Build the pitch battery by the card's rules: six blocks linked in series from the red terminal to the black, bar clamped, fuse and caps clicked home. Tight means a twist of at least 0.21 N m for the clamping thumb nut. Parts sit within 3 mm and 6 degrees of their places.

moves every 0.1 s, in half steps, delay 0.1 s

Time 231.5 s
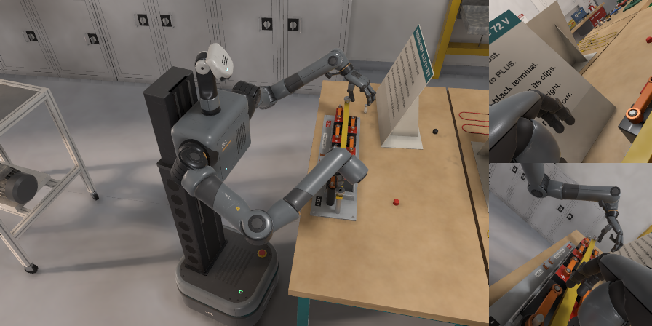C543 R568769516501598521509479597064t520511624i528593625m506593625r487540566e492741438 L609768631518598487421522557064t514489624i528408624m506408625r487460567e503765641

R506502461t493489499e492492488 L466500509t506508500
R491504461t497485499 L473502523t503510499
R477502473t501485499 L486502531t499512499
R467500486t503489499 L500502535t497511499
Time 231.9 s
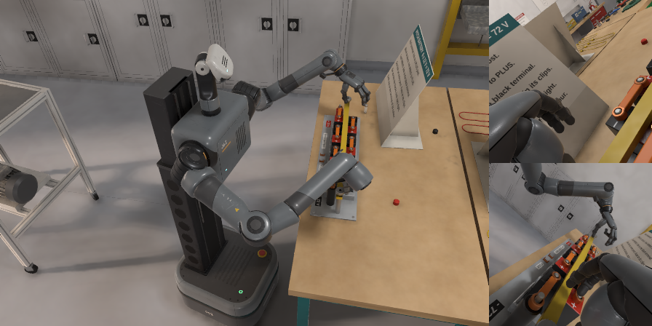C543 R569770508501598521508479597072t510504623i528593625m506593625r487540566e492740437 L603769632518598487420522556068t525493624i528408624m506408625r487460567e498767641

R468500503t506493500 L516500533t496510499
R472500518t506499500 L528500525t493506500
R485502530t504504501 L535502509t492500500
R499502532t503507501 L535502489t492495501
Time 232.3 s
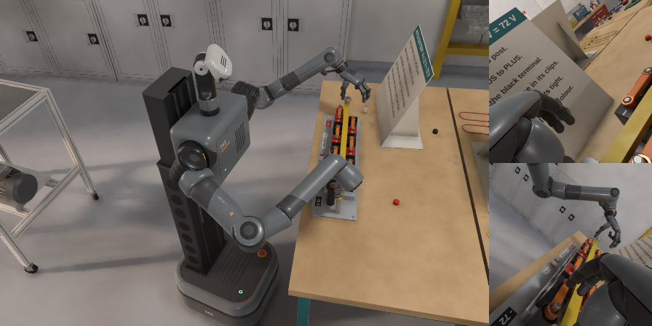C543 R563770509501598521508479597082t515494622i528593625m506593625r487540566e487741433 L605768638517598487420521555083t526507623i528408624m506408625r487460567e501765642

R513500530t500508501 L527502473t492491501
R525502524t498510501 L517500462t496488501
R535502509t495508501 L501500459t502487502
R539502491t493506501 L485500461t507488502
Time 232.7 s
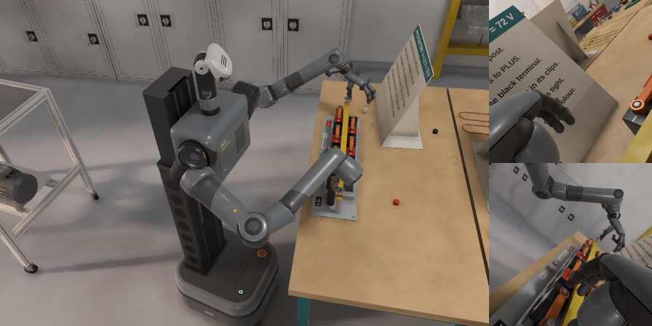C543 R564770516501598520509480598076t524500623i528593625m506593625r487540566e490741436 L610769635518598488420521556081t507506622i528408624m506408625r487460567e504764642

R532502472t491500500 L469502471t510492502
R519502462t492494499 L460502487t512500501
R504502460t494488499 L462502512t509508501
R489502465t499485499 L472504529t509513500
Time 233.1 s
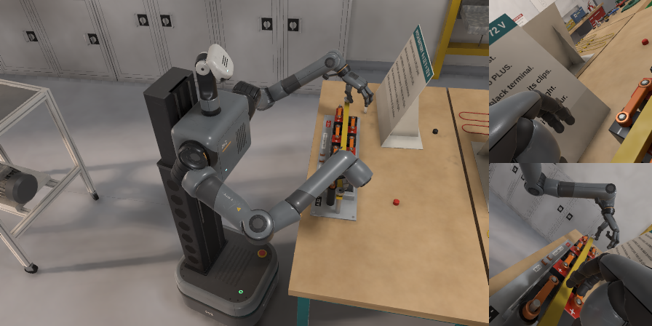C543 R570770512501598521508479597063t512513624i528593625m506593625r487540566e493740438 L605768630518598488421522557060t515485623i528408624m506408625r487460567e501766641

R475502476t502486499 L488504538t505516500
R466500492t505490499e473500473 L501504542t500519499
R467500510t506495499 L516502538t497517498
R475500522t504499500 L529504528t489513498
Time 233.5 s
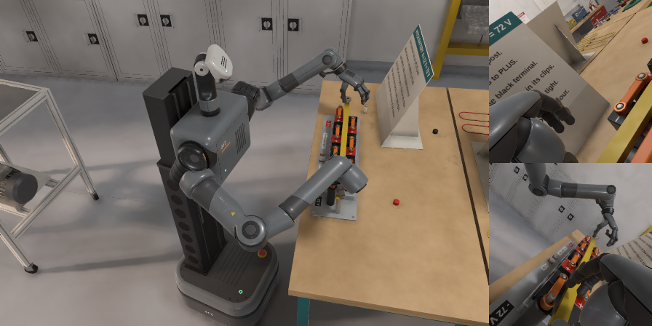C543 R565770507502598521508479597080t514496623i528593625m506593625r487540566e489741434 L603768635517598487420521556075t530499623i528408624m506408625r487460567e499766642

R491502531t503503501 L536504507t488504499
R502502531t501506501 L534502487t490498500
R514502528t499509501 L524500469t494494501
R525502522t497511501 L512500462t498492502
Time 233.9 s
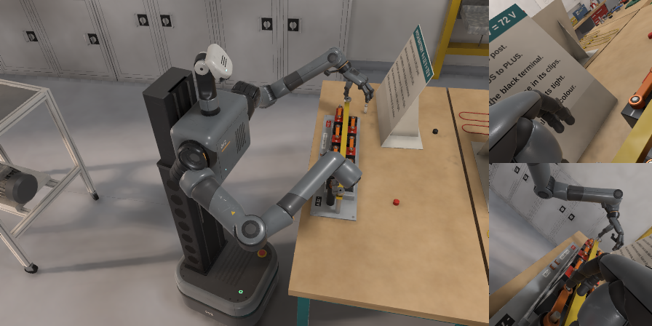C543 R562770514501598520508480598082t521494623i528593625m506593625r487540566e488741434 L609769637517598488420521556085t513510621i528408624m506408625r487460567e503764642

R537502510t494510501 L497502462t504490502
R540502489t493506500 L484502462t509489502
R531502468t492500500 L471500467t513489503
R517502457503500499500t493496499 L464500478t518492503
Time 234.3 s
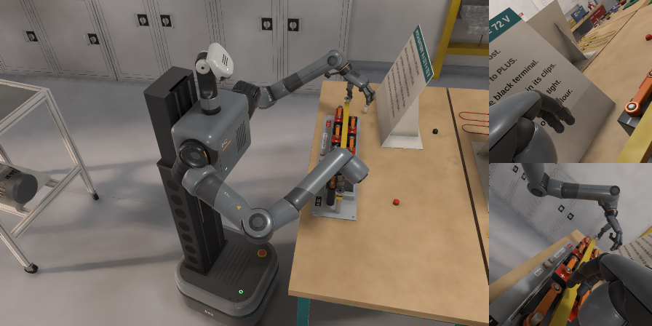C543 R569770516501598520508480598067t519509624i528593625m506593625r487540566e493741438 L608769633518598488421522557075t498500620i528408624m506408625r487460567e503765642

R498500455t495492499 L461500494t524496504
R481500459t498490499 L462500507t527503504
R467498475t501490499 L474504524t525514503
R465498496t504493500 L493508541t517522500
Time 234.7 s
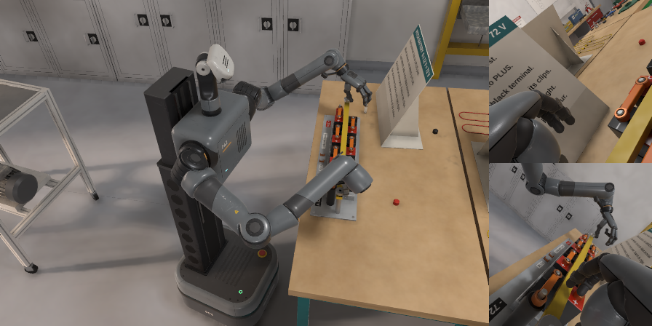C543 R569771508501598522509478597071t511505623i528593625m506593625r487540566e491741436 L605768631518598488422522558054t513479623i528408624m506408625r487460567e500766641

R471500520498498499500t504498500 L514510543t508523499
R480502531t503501501e496496494 L528510532t498524498
R492502534t502503501 L531508514500498500500t488521499
R504500537t502506501 L531506498t481514499
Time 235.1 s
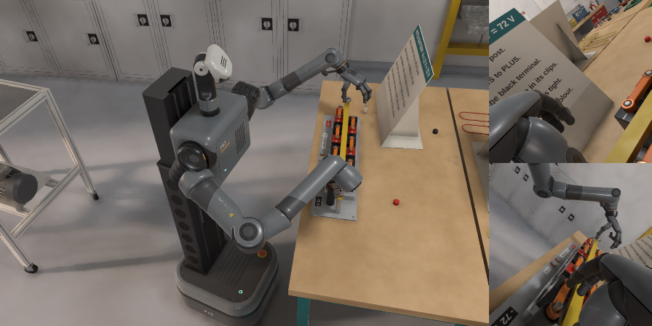C543 R562770509502598521508479597080t516496623i528593625m506593625r487540566e487742433 L606768636517598487420521556073t542498622i528408624m506408625r487460567e501765642

R520500535t501508501 L525508483t480502501
R533502525t498510501 L518508473t480494502
R541502505t495508501 L507508468t481488503
R543504486500500500500t493503500 L497508468t483485503
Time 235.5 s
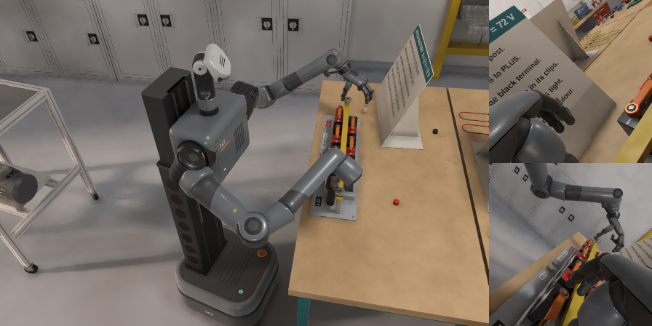C543 R564770516501598521508479597074t522502624i528593625m506593625r487540566e491741436 L607768634517598487418521554093t531518620i528408624m506408625r487460567e503765642

R535504470 L486508481499504497500t485481502
R521506461t494493499 L480508500t487483501
R502506460t496487499 L479504517501504498500t489488500
R486506463t499483499 L485502530
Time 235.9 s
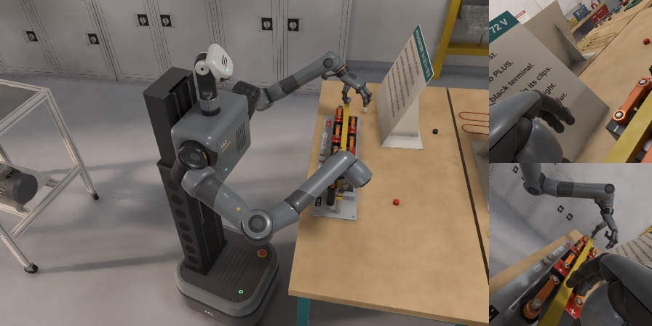C543 R570770513502598521508479597060t514516624i528593625m506593625r487540566e493740438 L604769630517598487419521555076t520501623i528408624m506408625r487460567e499767641

R472504479t503483499 L497502538t490497499
R468500499t505489499 L509502543t489500499
R472500518t505497500 L525502542t486501499
R483502530499500502500t503503501 L538502534501500498500t484502499
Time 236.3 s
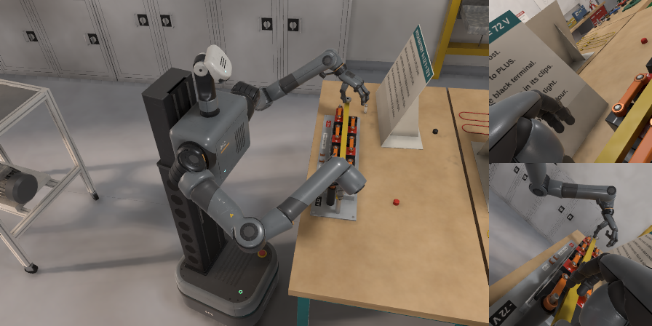C543 R565770507502598521508479597079t514497623i528593625m506593625r487540566e488742433 L603769633516598487419521555070t525494623i528408624m506408625r487460567e499767641

R499504537t502505501 L544504515t478495499
R513504534 L541504485t485490499
R521502522t498507501e519494517 L523500462501504498500t497496500
R527500512t494508501e523492521 L502496460t508501501
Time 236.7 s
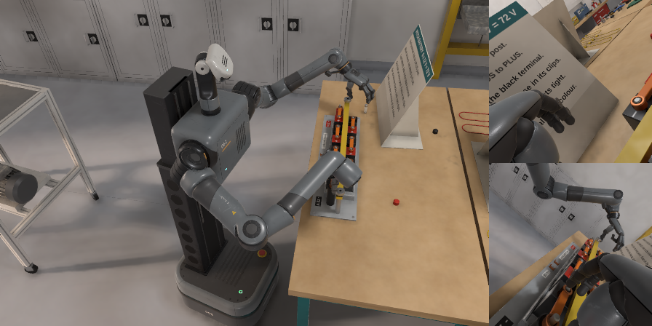C543 R563770514501598521509479597081t523495623i528593625m506593625r487540566e489742434 L609770637517598487419521555072t506497622i528408624m506408625r487460567e504764642

R536498503t493506500e523490521 L486500472t511503501
R540498489 L476506481t513505501
R533500471t486499499 L466506492t512510501
R521500461t483494499 L465506506t509514500
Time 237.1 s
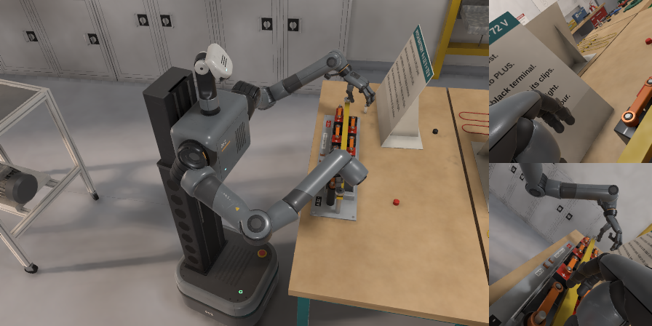C543 R568770515501598521509479597064t524512624i528593625m506593625r487540566e492741438 L607769630518598487420522556064t515489624i528408624m506408625r487460567e502766641

R500504461t489486498 L473506523t504516499
R482504466t496483499 L482502531t499514499
R469502480t500487499 L496500535t497510499
R467500495t502491499 L512500533
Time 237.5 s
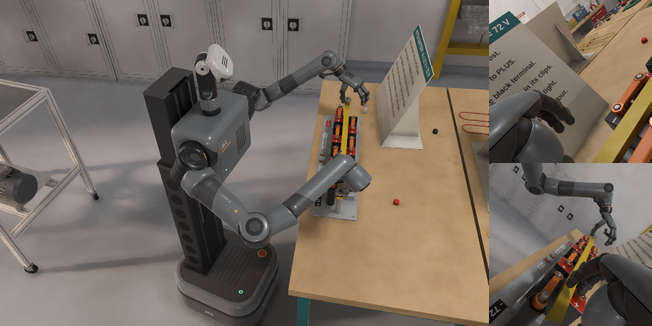C543 R569770509501598521508479597072t508504623i528593625m506593625r487540566e491741436 L603769633518598487420522555077t524502624i528408624m506408625r487460567e498767641

R471500511t504497500 L525500522t495499500
R478500521t506500501 L531500509t495494500
R488500519t508504501 L521500503t495492501
Rt508507501 Lt497489501
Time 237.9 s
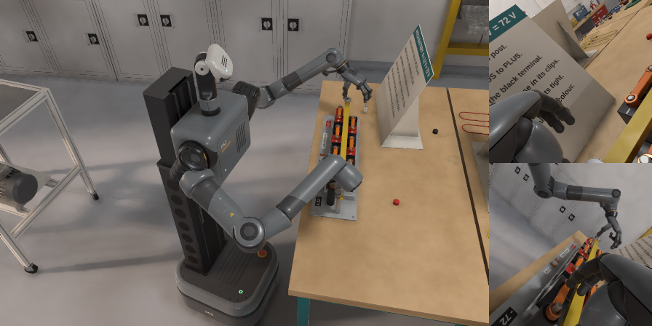C543 R562770510501598521508479597084t512492622i528593625m506593625r487540566e487742433 L607769638517598487420522556083t517508622i528408624m506408625r487460567e502765642

Rt505509501 Lt500490501
Rt503508501 Lt501490501
Rt500507501 Lt502491501
Lt503491501
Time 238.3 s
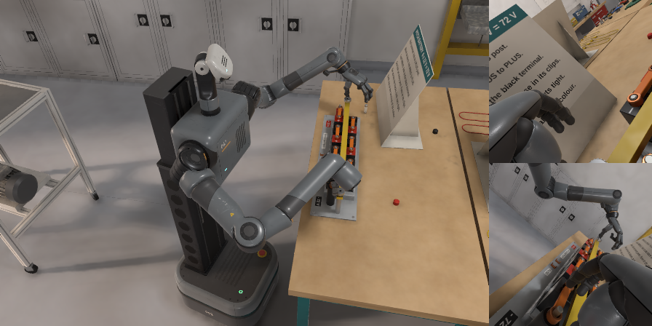C543 R562770511501598521508479597078t520498623i528593625m506593625r487540566e487742433 L608769638518598487420522556077t514501623i528408624m506408625r487460567e503764642

R503500503t498506501 L502500495t504492501
R504500515 L510500487t505493501
R511500525t497506501 L518498475t505493501
R522500525t496506500 L511498465t506493501
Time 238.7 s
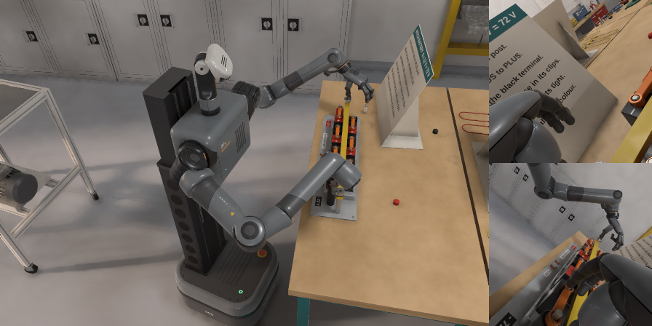C543 R562770513501598521508479597076t521500624i528593625m506593625r487540566e488742433 L609769637518598487420522556074t513499623i528408624m506408625r487460567e503764642

R533500514t494505500 L500500461t508494501
R537502496t492502500 L485502465t510498501
R534502482t491497499 L471502476t508504500
R526502470t491493499e507490503 L466502492t505507500
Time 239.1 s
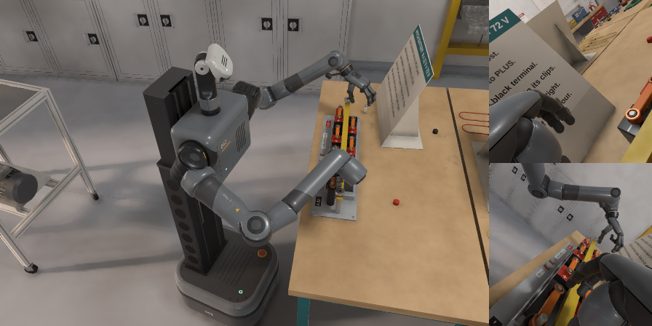C543 R567770516501598521509479597065t522511624i528593625m506593625r487540566e492741438 L609769631518598487420522556065t517489624i528408624m506408625r487460567e503765641

R517504462t491487499 L469504506t502509500
R500506461t496484499 L474502519t499510500
R484506462t498480498 L483500530t496511499
R471504476t501481498 L496500533t495511499
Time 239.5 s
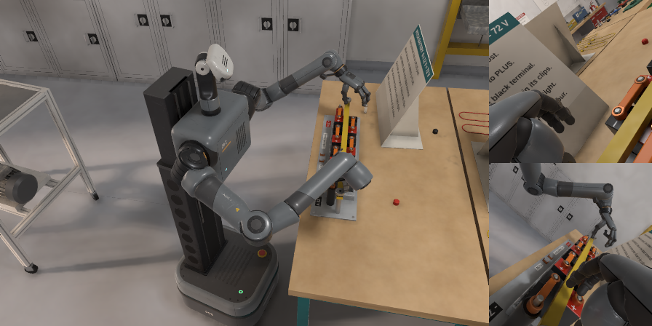C543 R570770511501598521508479597064t511512624i528593625m506593625r487540566e492740437 L603769632518598487420522555067t525492625i528408624m506408625r487460567e498767641

R464504487t507476498 L509500534t494512498
R465504500t512472499 L520498529t488513498
R466504509t519471499 L525498522t482513498
R471504507t525471499 L520498520t476510499
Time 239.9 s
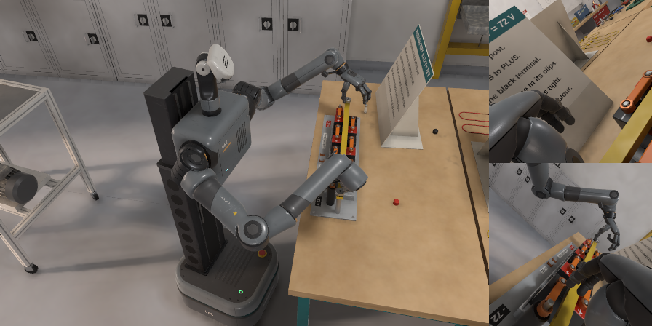C543 R565770510503598522505478597065t495511621i528593625m506593625r487540566e489742434 L606769636516598486419521554076t539500622i528408624m506408625r487460567e500766642

Rt530473499 Lt471505500
Rt535475499 Lt467500500
Rt537476498 Lt464497500
R481506494t537477498 Lt464495500
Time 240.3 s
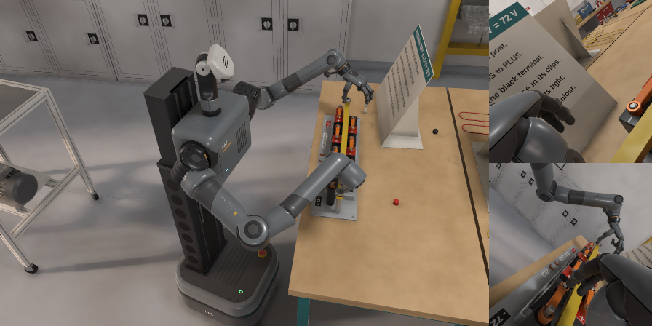C543 R565770512503597522503478597072t493504620i528593625m506593625r487540566e489742435 L608769635516598486417521552083t541508621i528408624m506408625r487460567e501766642

R484506493t537479499 L498498519t465494500
R501502494t537481500 L488496508t465493500
R522498494t536484500 L476492494t467493500e485498504
R534498497t532483499 L471490485t472494500
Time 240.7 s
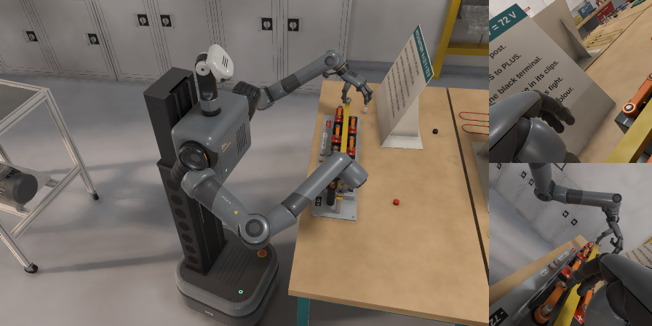C543 R567769512502597522503478597074t501502621i528593625m506593625r487540566e490741436 L606769634517598487417522552079t531503622i528408624m506408625r487460567e500766642

R533494495t521484498 L470484483t478495499
R513484486t517486497 L480474496t481496498
R491476476 L491470511t487498499
R473486471t507492498 L498482525t491499499
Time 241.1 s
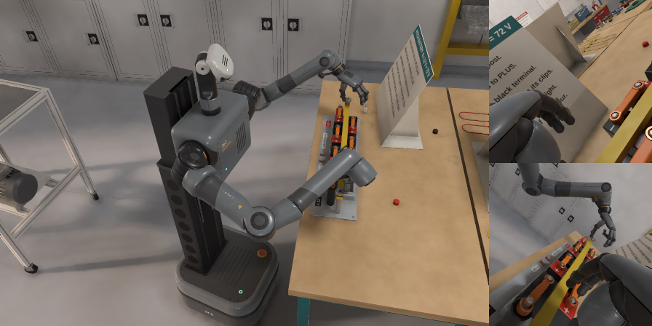C543 R572767511501598521506479598087t526489620i528593625m506593625r487540566e494739440 L601766631518597487419522554073t509498622i528408624m506408625r487460567e496767642

R473504473t494507503e471502467 L501504533t504501501
R478520480t491511504 L500522530t511502502
R485530485t490513504 L498528519t512502501
R492522492t494508502 L499520508
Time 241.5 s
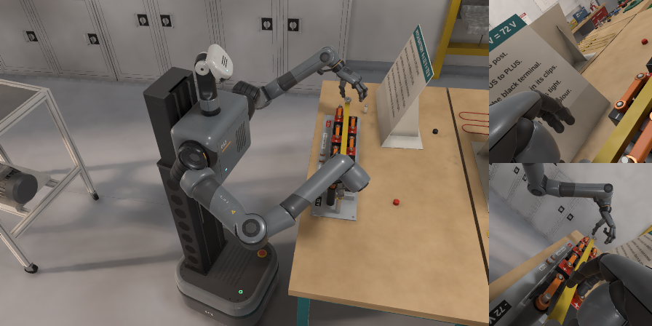C543 R566769506501598521508479597081t522495623i528593625m506593625r487540566e489740434 L601768637518598487420522555074t512499623i528408624m506408625r487460567e497766643

R497508497
Lt501500500
Rt499501500 L501500498
R499500497t499501500i500499500m500497500 Lt500496500i500504500m500503500
R501500494498492499500t500503500i500497500m500495500 L498500499502492501500t500494500i499506500m500505500
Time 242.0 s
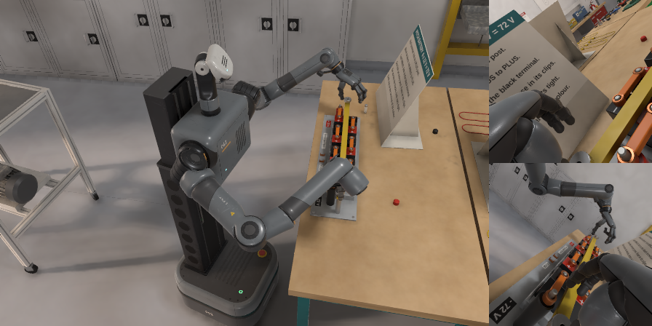C543 R566770505501598521508479597076t517500624i528593625m506593625r487540566e488741433 L601769638517598487420522555075t517499623i528408624m506408625r487460567e496766642

R500500491496484500500t500503500m500495500 L495500502503484503500t500494500i499506500m500505500
R499500493496482500500t500503500i500497500m500495500 L492502503502482505500t500494500i499506500m500505500
R498502495493482501500t500503500i500497500m500495500 L492502503504482506500t500494500i499506500m500505500
R499502493491482500500t500503500i500497500m500495500 L494502504505482509500t500495500i499505500m500505500
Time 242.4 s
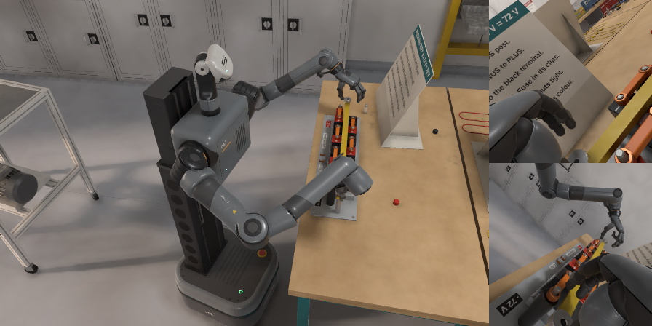C543 R566771504500598519499481598068t517503624i527590625m506587625r487540566e490740435 L600770638516598490415519548062t517493623i527415624m506413625r487460567e494767642

R499502493489482500500t500503500i500497500m500495500 L494502504505482509500t500495500i500505500m500505500
R499504493487480499500t500503500i500497500m500495500 L494504504504482511500t500495500i500505500m500505500
R501502494488480497500t500503500i500497500m500495500 L494504504504482511500i500505500m500505500
R499504493488482497500t500503500i500497500m500495500 L494502504504480511500t500496500i500505500m500505500
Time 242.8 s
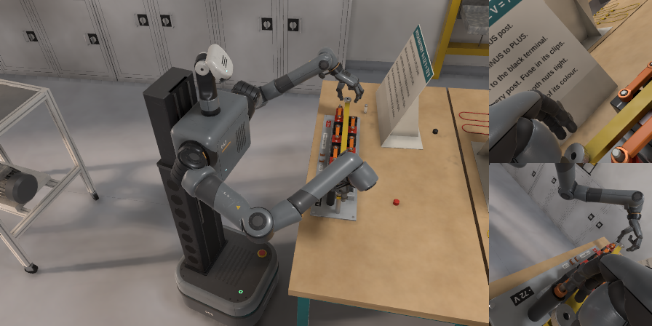C543 R565771502498599510483490598059t517507624i527586625m506580625r487540566e494737438 L598770639510599495407511535047t517486623i526423624m506420625r487460567e493766643

R499504493486482496500t500503500i500496500m500495500 L495502502503480512500t500496500i500504500m500505500
R499504497488482497500t500504500i500496500m500495500 L497502501503482512500t500496500i500504500m500505500
R500502500492482499500t500504500i500496500m500495500 L500502500503482508500t500496500i500504500m500505500
R499500502496482500500t500504500i500495500m500495500 L500502500501482503500t500496500i500504500m500505500
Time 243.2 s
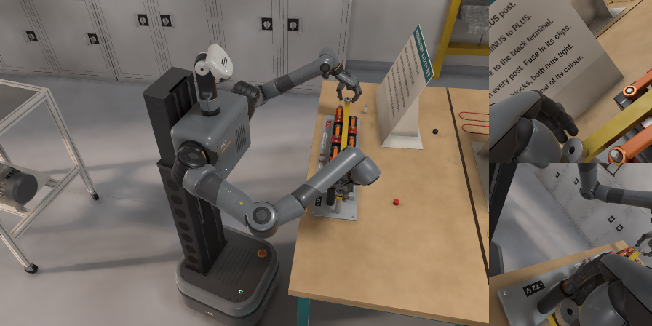C543 R565772501499600502470498595049t517511624i527581625m506573625r487540566e497735441 L597771640502600499402502522037t517481623i526428624m506427625r487460567e493764645

R500500500498482499500t500504500i500495500m500495500 L500500500500482500500t500496500i500504500m500505500
R500500500500484500500t500504500i499494500m500495500 L500498500500486500500t500496500i500504500m500505500
R498500499500490500500t500505500i499494500m500495500 L501500498500490500500t500496500i500504500m500505500
R500500500500494500500t500505500i499494500m500499500 Lt500496500i500499500m500505500
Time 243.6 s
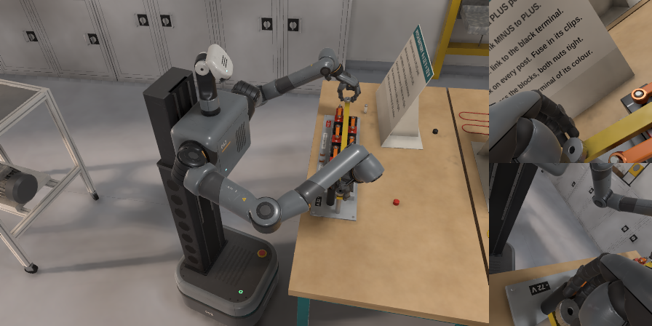C543 R565772500499600501460499591040t517515624i526576625m506568625r487540566e499734444 L597771640501600499401501511028t517477623i525432625m506432625r487460567e493765644

Rt500505500i499493500m500501500 L498500499t500499500i500501500m500501499
Rt500506500i499493500 Lt501488497i500506498m500506497r500500499
R498500499500502500500t500506500i499493500 Lt502477493i499512497m500511495r500500497
R498500499500510500500t500506499i500498499 L500500500502508501500t502479494
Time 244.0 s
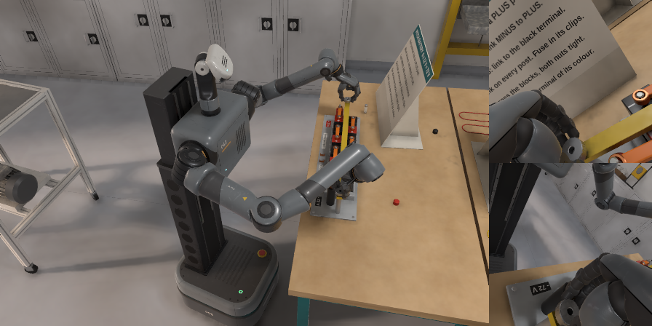C543 R565772501499600501457499590029t517522624i525567625m506568625r487540566e500734445 L597771640501600499400501509024t517474623i525434624m506434624r487460566e493765644

R501500498500520500500t500506500i500499499e486496481 L500498500502518501500t502479494i499511497m500512496r500500497
R500500500500528500500t500507498i499493498m500496498 L500498500500530500500t502479494r500500497
R500498500500536500500t502518495i499486496m500490496r500500498 L500498500498536499500t502477493i499512497m500512496r500500497
R500498500500540500500t503528490i498480494m500485494r500500497 L498498499500540500500t501474491i499513496m500513494r500500497
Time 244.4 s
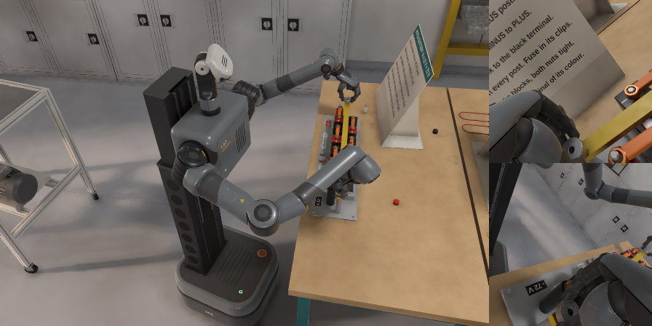C543 R565772501499600500472499596024t516526624i525566625m506567624r487540566e497734441 L597771640501600499403501525022t519474623i525435624m506435624r487460562e494764645

R503498499501540498500t504530489i498481494m500484494r500500497 L499500497500540500500t500471489i499515495m500515493r500500497
R503498499501540498500t506530489r500500497 L501500498500540500500
R505498498501540498500r500500497 L501498498499540502500t498471489r500499498
R505498498500540500500t510531488i499484494r500500497 L501498498499540502500t497472489
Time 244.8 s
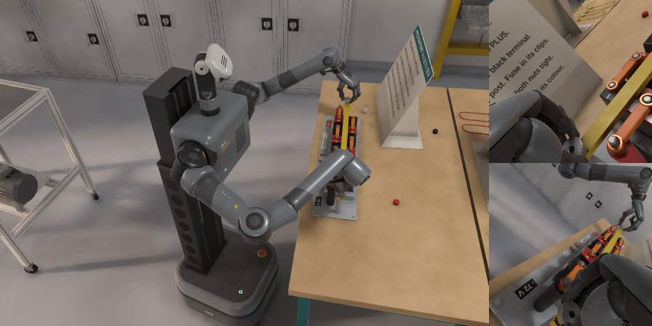C543 R564772501499600500501500600021t512527623i525562625m506567624r487540562e492735435 L597771640501600499414501551020t521472623i525435624m506436624r487460559e497761646

R505498498500538500500t511531488r500500497 L501498498500538500500
R506498496501534498500 L499498497500534500500t496472489m500514494r500499499
R506498496501530498500t512531488m500484493r500501498 L499498497500528500500
L501498498500516500500
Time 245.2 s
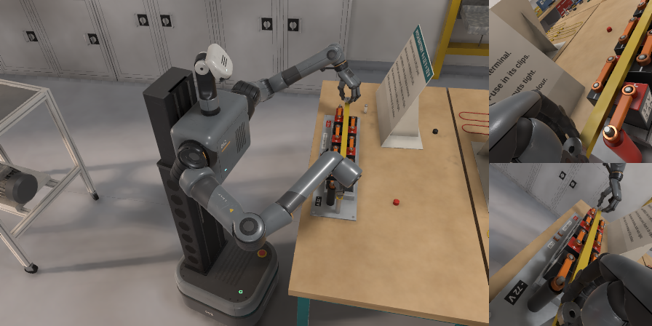C543 R564772501499600501525500597021t512527623i525562624m506567625r487540559e487736431 L597771640501600499429501571020t522472623i525435624m506436624r487458557e501758646

hold
Rt513531488r500501498 Lt494472489r500499499
hold
hold
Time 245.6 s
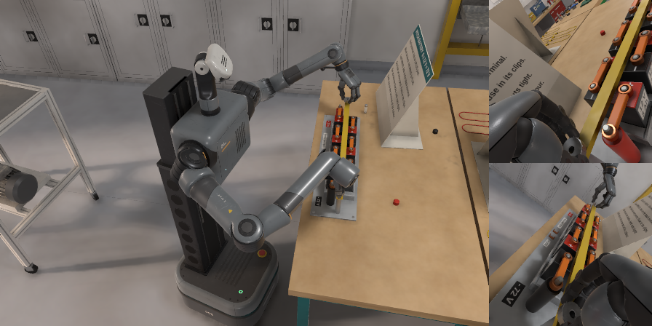C543 R564772501499600501529500596021t513527623i525562624m506567625r487542557e486736430 L597771640501600499432501573020t522472623i525435624m506436624r486457556e502758646

Lt493472489
hold
L502498496
Rt512531488r500501500 Lt492472489
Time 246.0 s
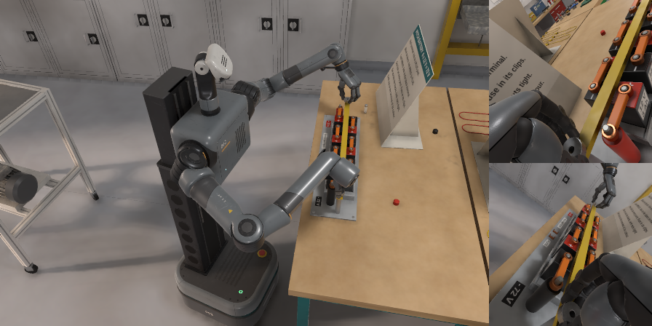C543 R564772501499600501529500596021t514527623i525562624m506567625r487542556e486736430 L597771640501600499432501573020t521472623i525435624m506436624r486457556e502758646

hold
hold
Rt506517496i499492498m500491497 L502496496t496485496i500508498m500507498
R507496494t499500500i500499500m500499500r500499500 Lt501500500i500500501m500501500
Rt499499500i500501500m500501500 Lt500501500i500499500m500499500
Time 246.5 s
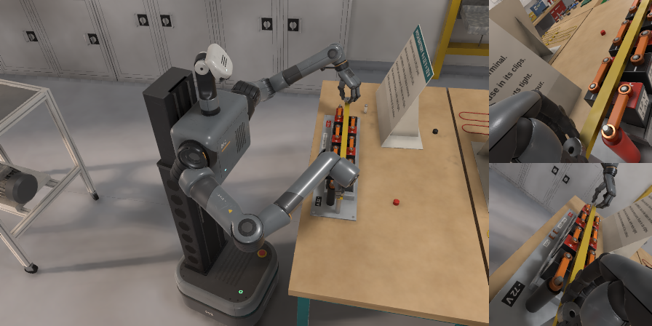C543 R564772501499600501529500596021t516527623i525562624m506567624r486543556e486736430 L597771640501600499432501573020t521472623i525435624m506436624r486457556e502758646

R507494494t499499500i500502500m500501500 L503496499t500501500i500498500m500498500
R507494494498504499500t500499499i500501499m500502499 L501496498t499501499i500497499m500498499
R504492495t500498499i500501499m500502499 L501492498t499501500i500497500m500497500
R504478495t501493500i501508499m500508500r500499504 L501476498t498507500i501492500m500491500r500501504
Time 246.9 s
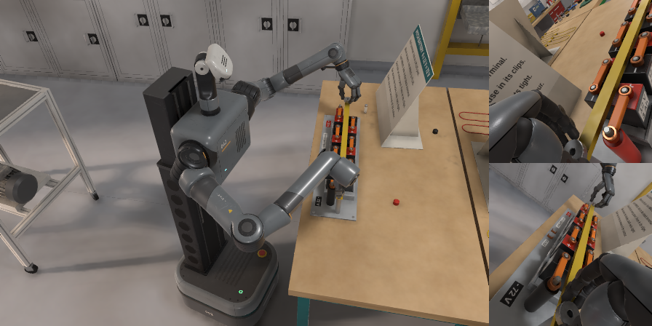C543 R565772501499600501530500595027t515525624i525566625m506569625r487542556e486736430 L597771640501600499433501574026t522476624i525433625m506434625r486457556e503757646

R510458493t502489500i501515499m500512500r500498506e505474498 L503458493500496500500t496512500i501488500m500487500r500503506
R529444484m500509500r500498506 L511444465500482500500t496510500m500490500r500502507
R555442474t501495500i501506500m500503500r500500506 L521438437500466500500t497504500r500501506
R580452463i500500501r500500504 L529442412502452501500r500500504
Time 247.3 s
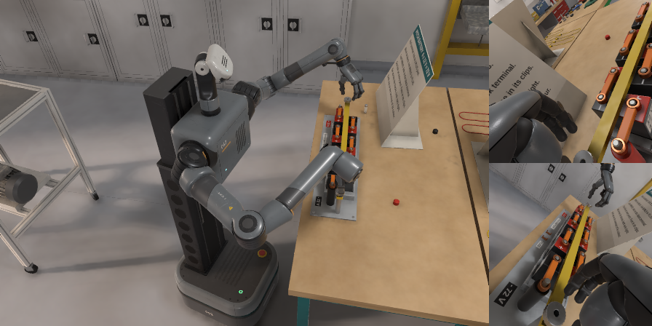C543 R568764499499600500531500595049t516515623i527581624m506580624r487540562e488731430 L598762637501600499429501570048t518486624i526421624m506422624r487460562e505755647

R592468455r500500503 L537452396500442500500r500500503
R575494463 L539464386500438500500
R547512477i500499500 L537476390498438499500
R523514488 L528496412498450499500
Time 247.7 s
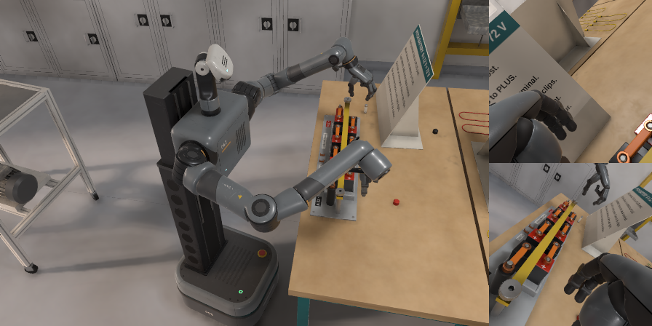C543 R585757491499600500531500595050t516513623i527581625m506580624r487540566e498726440 L606752616500600500407500537050t517487624i527420624m506420624r487460566e510751647

L517512440499466497500e520478498
L508512471499482497500
hold
hold
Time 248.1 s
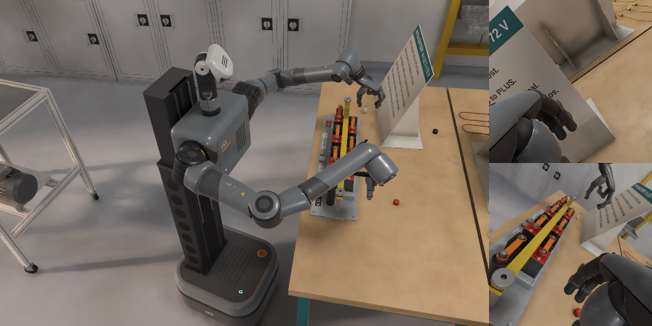C543 R588759490499600500531500595050t516513623i527580625m506580624r487540566e500726443 L610752602501600500400501510050t517487624i527420624m506420624r487460567e515746647

hold
hold
L500500500
L500502500
hold
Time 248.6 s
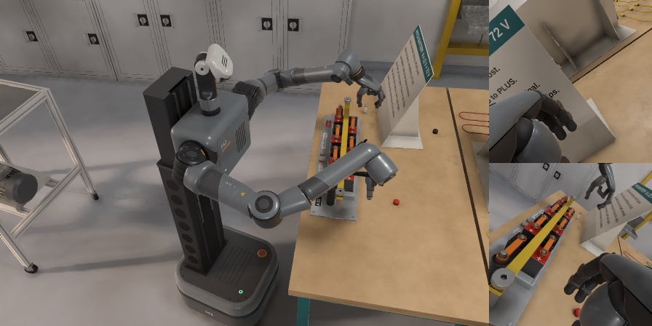C543 R588759490499600500531500595050t516513623i527580625m506580624r487540566e500726443 L610753602501600499400501510050t517487624i527420624m506420624r487460567e515746647

hold
hold
B500500503
B500500511
L499500502 B500500524
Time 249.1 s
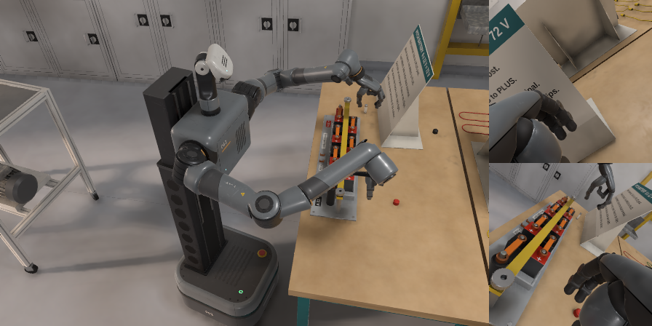C543 R588759490499600500530500595050t516513623i527580625m506580624r487540566e500726443 L610753603501600499400501509050t517487624i527420624m506420624r487460567e515746647

R500500504 L498500504 B500500537
L498500505 B500500548
B500500557
L498500504 B500500565
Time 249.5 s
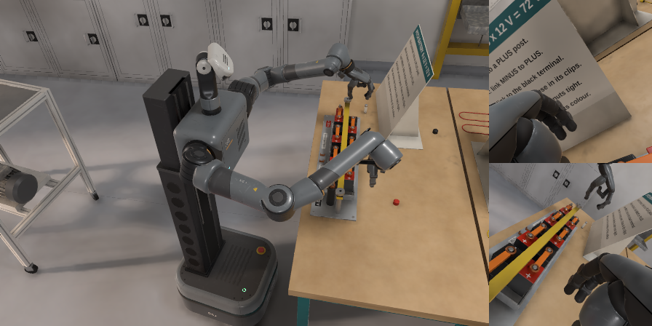C543 R593759507499600500519500598050t516513623i527580625m506580624r487540566e509726449 L601753622501600499400501498050t517487624i527420624m506420624r487460567e504746653

R499500502 B500500572
B500500576
B500500579
B500500580
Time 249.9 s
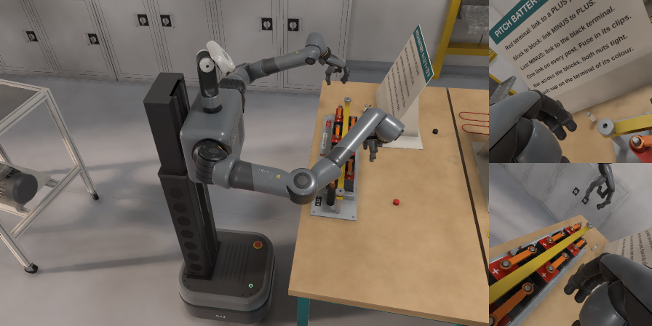C543 R597759536499600500501500600050t516513623i527580625m506580624r487540566e527726464 L584753649501600500402501480050t517487624i527420624m506420624r487460567e480746663

B501500578
B501500574
B500500569
B500500562
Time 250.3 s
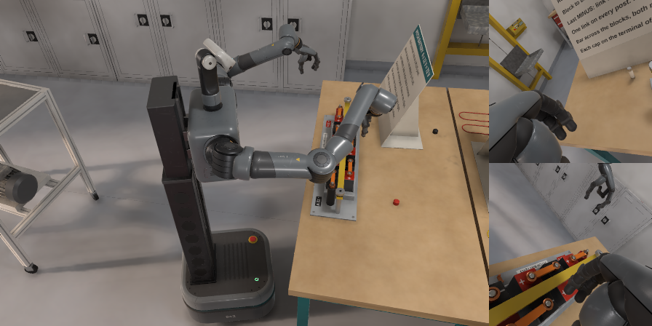C543 R594759575499600499475500597050t516513623i527580625m506580624r487540566e543726485 L552753682501600500411501455050t517487624i527420624m506420624r487460567e452746668

B500500553
B500500542
R502500496 L503500497 B500500531
B500500519
